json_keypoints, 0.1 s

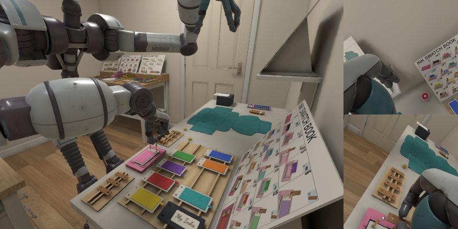R 528 20 63, 0 1 -100, 7 100 1, 3, tips 24 39 134, 27 69 136, 9 55 79. L 660 240 496, 0 0 -100, -100 0 0, 119, tips 22 14 152, 30 -130 154, 6 -130 154. Base. Camera 906 -455 412, -51 78 -36, 84 54 -2
{"right": {"points": [528.1, 19.1, 183.3, 526.9, 8.5, 63.2, 528.5, 31.3, 63.4], "thumb": [23.7, 39.1, 133.8], "index": [27.3, 69.3, 136.2], "middle": [8.6, 55.5, 78.7]}, "left": {"points": [659.9, 239.9, 615.7, 590.3, 239.6, 495.7, 729.3, 239.7, 495.6], "thumb": [21.5, 13.6, 151.9], "index": [29.9, -129.7, 153.6], "middle": [5.8, -130.2, 154.5]}, "base": [0.0, 0.0, 0.000]}

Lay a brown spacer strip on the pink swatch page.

{"right": {"points": [520.5, 16.4, 181.3, 519.3, 7.2, 61.3, 520.9, 27.1, 61.4], "thumb": [25.0, 47.0, 130.6], "index": [28.5, 62.5, 132.8], "middle": [8.6, 54.7, 79.3]}, "left": {"points": [660.0, 239.8, 615.7, 590.3, 239.6, 495.8, 729.3, 239.6, 495.6]}, "base": [0.1, 0.2, 0.000]}
